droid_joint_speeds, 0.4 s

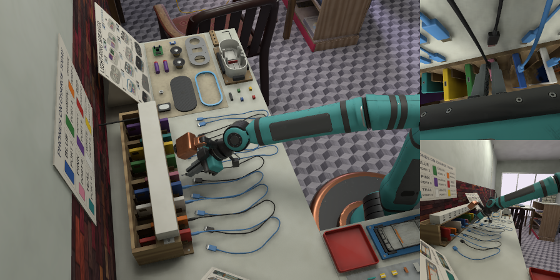R joints 31 1 113 37 25 -48, 718 -325 897, 72 -14 -68, 18 98 0, 7. Camera 889 310 1964, -21 -55 -81, -92 39 -3

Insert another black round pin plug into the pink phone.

[-0.02, 0.05, -0.06, -0.06, -0.01, 0.08, 1.00]
